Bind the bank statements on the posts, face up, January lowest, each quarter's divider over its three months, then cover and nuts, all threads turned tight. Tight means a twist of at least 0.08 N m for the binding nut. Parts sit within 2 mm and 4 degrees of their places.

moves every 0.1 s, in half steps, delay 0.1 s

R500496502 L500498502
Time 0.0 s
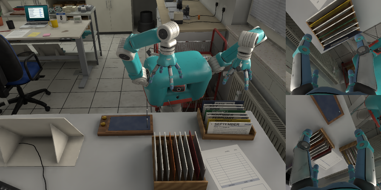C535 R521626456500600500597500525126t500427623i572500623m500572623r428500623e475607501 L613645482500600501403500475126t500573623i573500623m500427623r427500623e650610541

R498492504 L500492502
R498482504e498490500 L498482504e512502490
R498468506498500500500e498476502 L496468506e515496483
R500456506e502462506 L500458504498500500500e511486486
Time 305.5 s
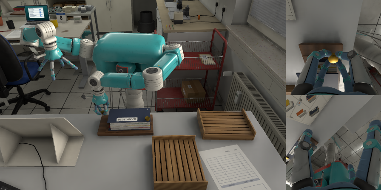C535 R385633493502600501500499600126t500428624i596500609m500572624r404500609e335604540 L436691482500600500429500571018t500516622i516500622m500484622r484500622e506632470

L508434502500490502500
L516456501500476500500
L530476503500454500500
L544490502500432500500
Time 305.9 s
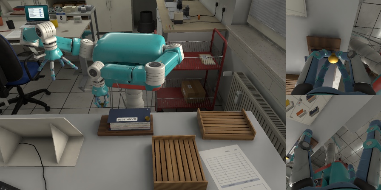C535 R385633493502600501500499600126t500428624i596500609m500572624r404500609e335604540 L437680482500600500423500564018t500516622i516500622m500484622r484500622e508625469

L558496502500416500500
L564498501500406500500
L566498503500400500500
L566498503500398500500
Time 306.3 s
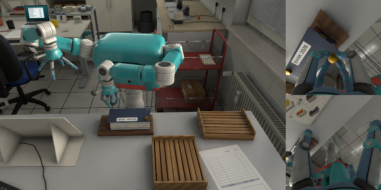C535 R385633493502600501500499600126t500428624i596500609m500572624r404500609e335604540 L451679482500600500400500500018t500516622i516500622m500484622r484500622e519623465

L566498501500398500500
L566498501500400500500
L566498503500400500500
L566498503500398500500e566482501
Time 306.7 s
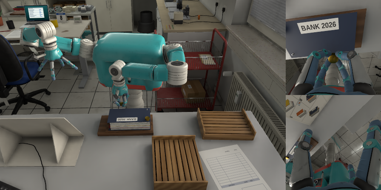C535 R385633493502600501500499600126t500428624i596500609m500572624r404500609e335604540 L464679482500600500422500438018t500516622i516500622m500484622r484500622e533621463

L566496503500398500500
L566496501500398500500
L566498501500400500500
L566498503500400500500
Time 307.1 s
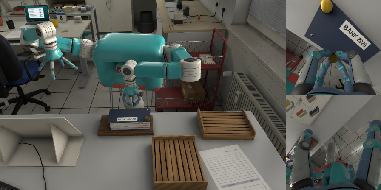C535 R385633493502600501500499600126t500428624i596500609m500572624r404500609e335604540 L480679482500600500497500400018t500516622i516500622m500484622r484500622e548617464

L564496503500402500500
L558496502500410500500
L546498502500430500500
L532498503500450500500
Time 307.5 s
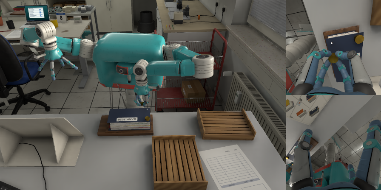C535 R385633493502600501500499600126t500428624i596500609m500572624r404500609e335604540 L494679482500600500562500422018t500516622i516500622m500484622r484500622e562615467

L518498501500472500500
L506498502500490500500
hold
hold
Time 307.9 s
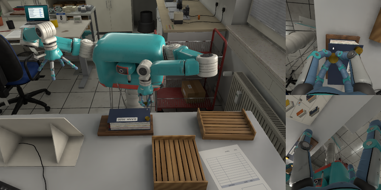C535 R385633493502600501500499600126t500428624i596500609m500572624r404500609e335604540 L497679482500600500575500434018t500516622i516500622m500484622r484500622e567615469

hold
L502500500500496500500
L502504500500492500500
L502508502500492500500m501516491r515500492
L502508502498492500500
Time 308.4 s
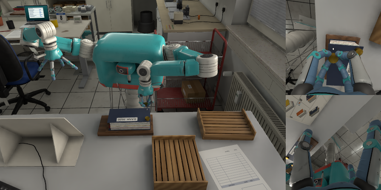C535 R385633493502600501500499600126t500428624i596500609m500572624r404500609e335604540 L497680482500600500578500437018t500516622i516500622m500484622r484500622e567615469

L502506502498492500500
L504506502500492500500
L504508500500490500500m501516491
L502508500500490500500m501516491
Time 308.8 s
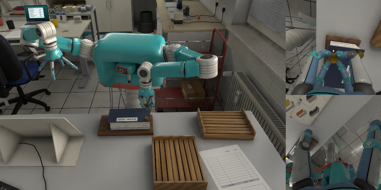C535 R385633493502600501500499600126t500428624i596500609m500572624r404500609e335604540 L498682482500600500582500442018t500516622i516500622m500484622r484500622e568616469

L502506502500492500500m501516491
L502506502500492500500m501516492
L502508502500492500500m501516492
L502508502500492500500m501516491
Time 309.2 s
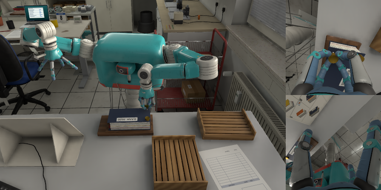C535 R385633493502600501500499600126t500428624i596500609m500572624r404500609e335604540 L498684482500600500585500448018t500516622i516500622m500484622r484500622e568618469

L502504502m501516491
L500502500m501516491
L500502500m501516491
L500502502m501516492r515500493e498494500
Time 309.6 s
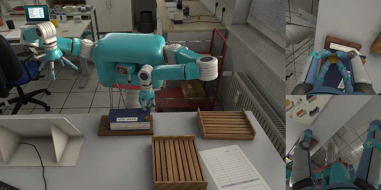C535 R385633493502600501500499600126t500428624i596500609m500572624r404500609e335604540 L498686482500600500587500450018t500516622i516500622m500484622r484500622e568619468

L500502502m501516492e498494500
L500502502m502516491e498500500
L500498502m502516491
L500496500m502516491
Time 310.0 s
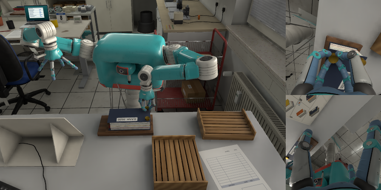C535 R385633493502600501500499600126t500428624i596500609m500572624r404500609e335605540 L498687482500600500587500450018t500516622i516500622m500484622r484500622e568618469

Lm502516491r515500492
Lm502516492
Lm502516492
Lm502516492
Lm502516491
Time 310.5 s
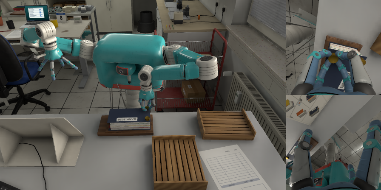C535 R385633493502600501500499600126t500428624i596500609m500572624r404500609e336605540 L498686482500600500587500450018t500516622i516500622m500484622r484500622e568618469

L500498500m502516491
L502498498m502516491
L502500500m502516492
L502500502m502516492
Lm502516492
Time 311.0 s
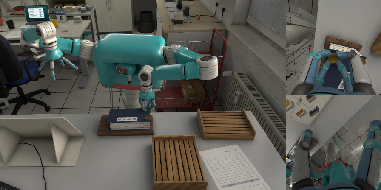C535 R385633493502600501500499600126t500428624i596500609m500572624r404500609e336605540 L499687482500600500587500450018t500516622i516500622m500484622r484500622e568618469

L502500504m502516491
L500500506m502516491
L496498504m502516491
Lm502516492
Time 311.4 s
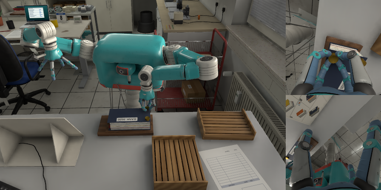C535 R385633493502600501500499600126t500428624i596500609m500572624r404500609e336605540 L499687483500600500587500450018t500516622i516500622m500484622r484500622e568618469

L496498500m502516492
L496498498m502515492
L498500498t500489494m502515492
Lm502515492
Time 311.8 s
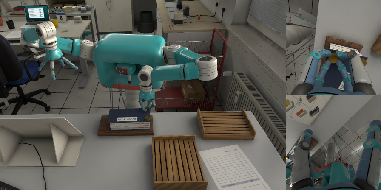C535 R385633493502600501500499600126t500428624i596500609m500572624r404500609e336605540 L498687482500600500587500450018t500516622i516500622m500485622r484500622e567618468

L500498500m502515492r515501493
Lm502516492r515501493
Li483501491m502516492
Li483501491m502516492r515501492
Li483501491m502516492r515501492
Li483501491m502516492r515501492
L500498500i483501491m502516491r515501492
L500500500i483501491m502516491r515501492
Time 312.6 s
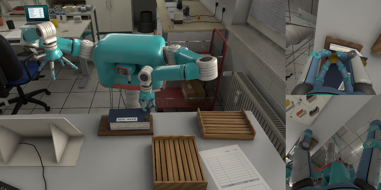C535 R385633493502600501500499600126t500428624i596500609m500572624r404500609e336605540 L498687482500600500587500450018t500516622i516500622m500484622r484500622e568619468

L500502502i483501491m502516491r515501492
L500496502i483501491m502516492
Li483501491m502515492
Li483501491m502516492r515501492
Li483501491m502516492r515501492
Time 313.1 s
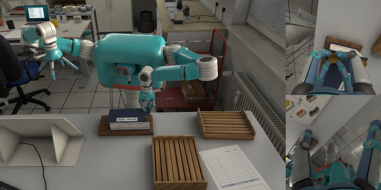C535 R385633493502600501500499600126t500428624i596500609m500572624r404500609e336605540 L498688482500600500587500450018t500516622i516500622m500484622r484500622e568619468

Li483501491m503516492r515501492
Li483501491m503516492r515501493
Li483501491m503516492r515501493
L500496500500516500500i483501491m503516492r515501492
L500496500500538500500i483501491m503516492r515501492
L500496502500570500500i483501491m503516492r515501492
L500496502500600500500i483501491m503516492r515501492
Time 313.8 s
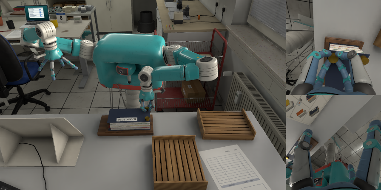C535 R385633493502600501500499600126t500428624i596500609m500572624r404500609e336605540 L498688482500600500574500433018t500516622i516500622m500484622r484500622e568619468

L500496502500612498500i483501491m503516492r515501492e498502498
L500496502498614498500i483501491m503516492r515501492
L500498502498614500500i483501491m503516491r515501492
L500496500500616500500i483501491m503516492r515501493
